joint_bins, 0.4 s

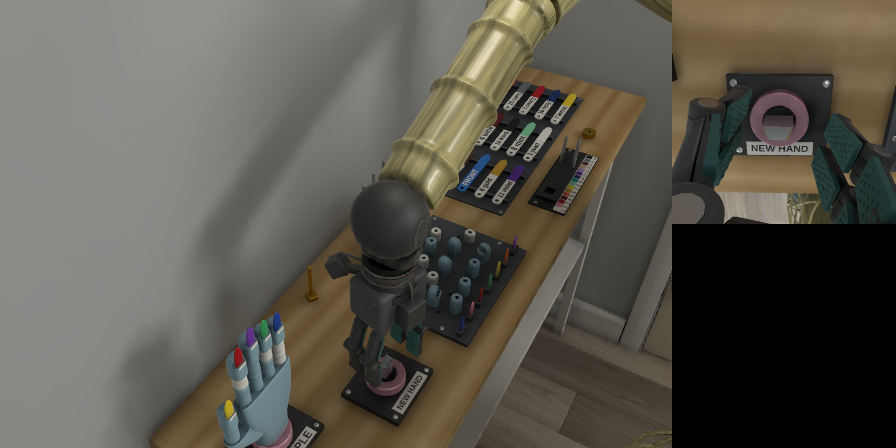R joints 115 -12 74 97 -66 -67 104, 480 372 55, -1 1 -100, -6 -100 -1, 62. Torso joints 498. Camera 106 793 791, 55 -50 -67, -70 -72 -3

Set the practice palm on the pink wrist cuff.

143 149 126 130 144 122 180 141 128
